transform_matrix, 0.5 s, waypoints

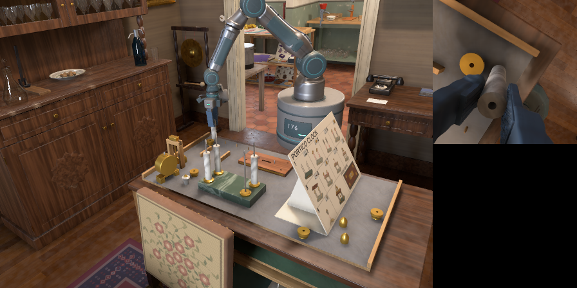R 350 -381 110, 0 0 -100, -97 -22 0, 25. Base. Camera 1615 580 796, -71 -54 -45, -58 81 -6
matrix: 0.223 -0.975 0.003 0.350 -0.975 -0.223 0.001 -0.381 0.000 -0.003 -1.000 0.110; gripper: 0.025
base: 0.000 0.000 0.000

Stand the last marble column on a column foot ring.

matrix: 0.222 -0.975 -0.013 0.360 -0.975 -0.223 0.010 -0.370 -0.013 0.010 -1.000 0.174; gripper: 0.000
